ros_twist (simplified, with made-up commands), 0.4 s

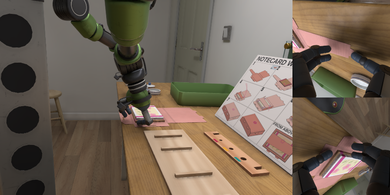R 247 -28 13, 17 45 -88, -28 87 40, 41, tips 0 -28 127, 12 31 130, -12 30 130. L 466 256 14, 3 -46 -89, 51 77 -39, 44, tips 0 31 129, 12 -31 130, -12 -30 130. Base. Camera -198 -629 307, 62 74 -26, 78 -63 5

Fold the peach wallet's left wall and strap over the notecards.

right_twist: {linear: {x: -0.001, y: 0.000, z: 0.000}, angular: {x: 0.00, y: 0.00, z: 0.00}}
right_gripper: {position: 0.054}
right_thumb: {thumb_x: 0.000, thumb_y: -0.007, thumb_z: 0.004}
right_index: {index_x: 0.000, index_y: 0.000, index_z: 0.000}
right_middle: {middle_x: 0.000, middle_y: 0.000, middle_z: 0.000}
left_twist: {linear: {x: -0.003, y: -0.012, z: 0.012}, angular: {x: 0.00, y: 0.01, z: -0.01}}
left_gripper: {position: 0.049}
left_thumb: {thumb_x: 0.000, thumb_y: 0.002, thumb_z: 0.001}
left_index: {index_x: 0.000, index_y: 0.000, index_z: 0.000}
left_middle: {middle_x: 0.000, middle_y: 0.000, middle_z: 0.000}
cmd_vel: {linear: {x: 0.000, y: 0.000}, angular: {z: 0.000}}
